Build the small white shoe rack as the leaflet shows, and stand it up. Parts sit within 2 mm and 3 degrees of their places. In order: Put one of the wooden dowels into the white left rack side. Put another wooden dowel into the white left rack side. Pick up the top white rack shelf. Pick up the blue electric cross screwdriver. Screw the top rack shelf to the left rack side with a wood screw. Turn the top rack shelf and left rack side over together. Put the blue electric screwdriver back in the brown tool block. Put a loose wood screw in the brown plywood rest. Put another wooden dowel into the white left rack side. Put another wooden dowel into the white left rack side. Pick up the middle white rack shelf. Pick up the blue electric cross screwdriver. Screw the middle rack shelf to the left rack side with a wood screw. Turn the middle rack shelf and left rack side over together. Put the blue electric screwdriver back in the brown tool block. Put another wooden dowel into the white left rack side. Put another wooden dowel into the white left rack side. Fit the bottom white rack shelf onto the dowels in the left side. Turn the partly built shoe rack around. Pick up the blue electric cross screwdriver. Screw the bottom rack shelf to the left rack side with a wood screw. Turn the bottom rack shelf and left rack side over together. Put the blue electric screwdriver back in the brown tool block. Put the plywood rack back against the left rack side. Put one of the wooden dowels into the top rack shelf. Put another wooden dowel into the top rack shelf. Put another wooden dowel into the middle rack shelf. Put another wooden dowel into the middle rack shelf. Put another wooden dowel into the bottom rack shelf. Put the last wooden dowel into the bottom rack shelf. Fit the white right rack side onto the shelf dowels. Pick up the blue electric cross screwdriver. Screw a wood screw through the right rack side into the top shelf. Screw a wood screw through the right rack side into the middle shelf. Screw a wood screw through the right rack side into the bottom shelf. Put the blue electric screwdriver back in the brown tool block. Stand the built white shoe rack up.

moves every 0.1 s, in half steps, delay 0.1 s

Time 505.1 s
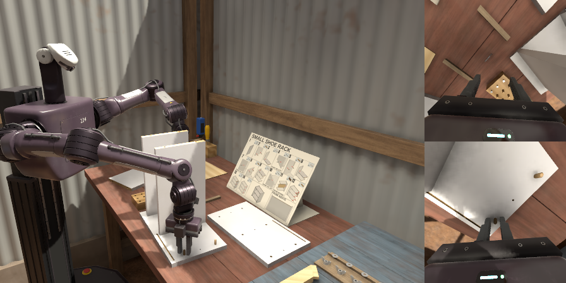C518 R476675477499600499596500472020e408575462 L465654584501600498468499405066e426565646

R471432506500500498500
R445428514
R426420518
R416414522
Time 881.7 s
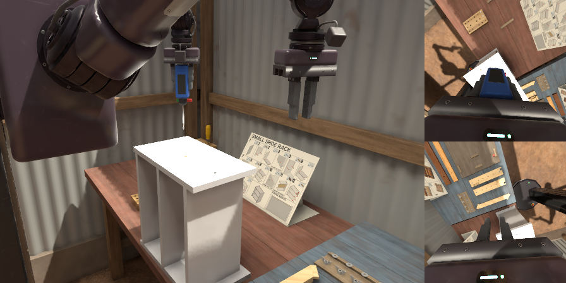C518 R543542408500600501405500468020e515467338 L473544522500600500600500499042e400465519

L454524619502456500500e482526517
L457548609502456502500
L461572596502456502500
L469592583502456500500
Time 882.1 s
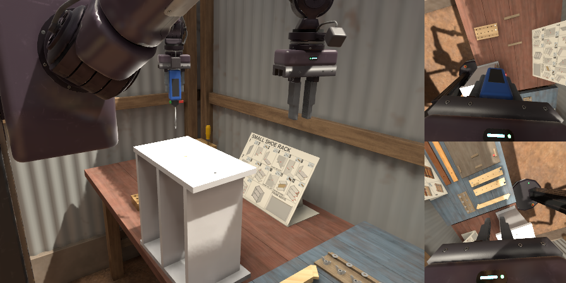C518 R543542408500600501405500468020e515467338 L463553547499600500595501532042e393471523

L474604572502454500500
L475610566502456500500e514572530
L475610564502456500500e514586530
L475610564502456500500e521584523
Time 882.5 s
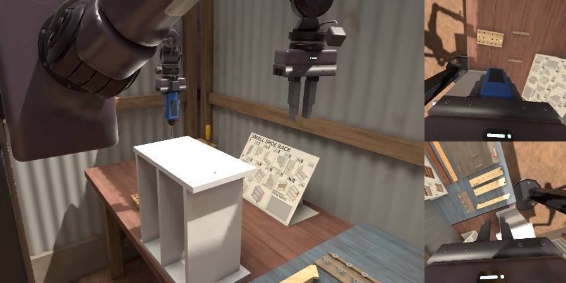C518 R543542408500600501405500468020e515467338 L457580565499600499576501565042e394489531

L475610564502456500500e532574516
L476610562502456500500e542576510
L478608560504456499500e547576504
L481606551504458501500e554578499
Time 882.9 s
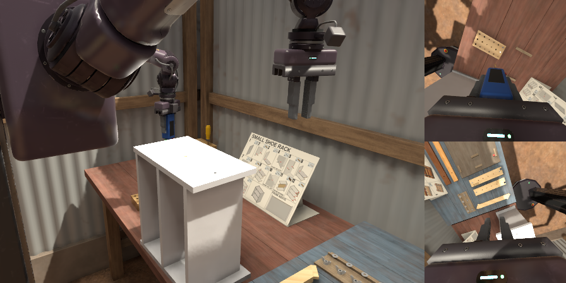C518 R543542408500600501405500468020e515467338 L451605579498600499550501587042e400505533

L485596540502464500500e560572494
L493580523502470500500
L497562510504478499500
L502548500502488500500
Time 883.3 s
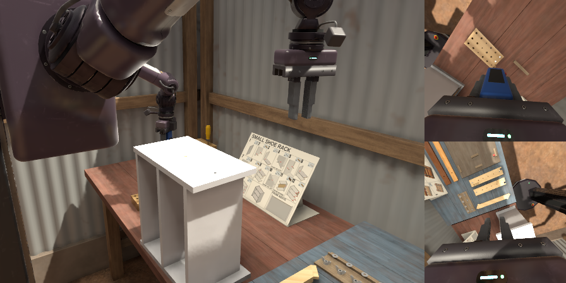C518 R543542408500600500405500468020e515467338 L448624586498600500528501596042e409518532

L501536496500494500500
L501528496
L499522496
L499512494
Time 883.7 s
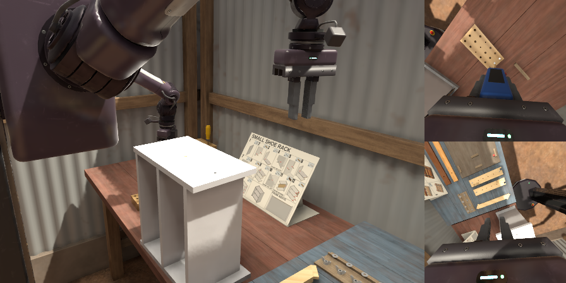C518 R543542408500600501405500468020e515467338 L448631586498600500526501597042e414524530

hold
hold
hold
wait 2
L499494494
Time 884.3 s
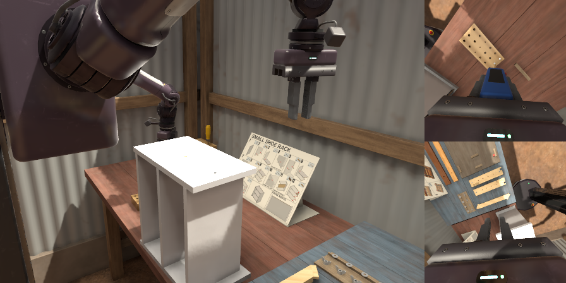C518 R543542408500600500405500468020e515467338 L449632586498600500526501597042e415525530

L501494492
hold
L499494492
hold
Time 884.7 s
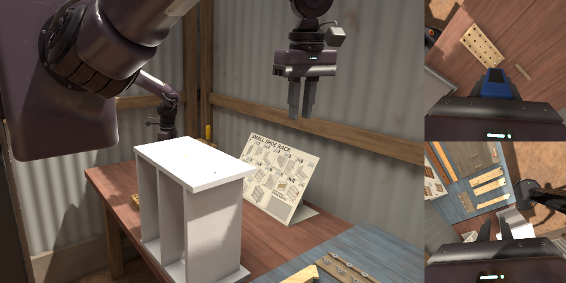C518 R543542408500600500405500468020e515467338 L449632586498600500526501597042e414525530

hold
hold
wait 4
L495504493502496498500
L493514493504494497500
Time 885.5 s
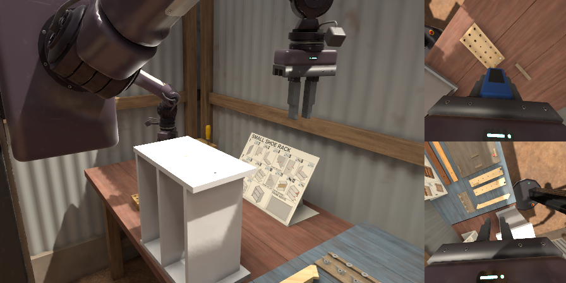C518 R543542408500600500405500468020e515467338 L449632586498600500526501597042e414524530

L493514493
L497510494
L499508496
L499508496
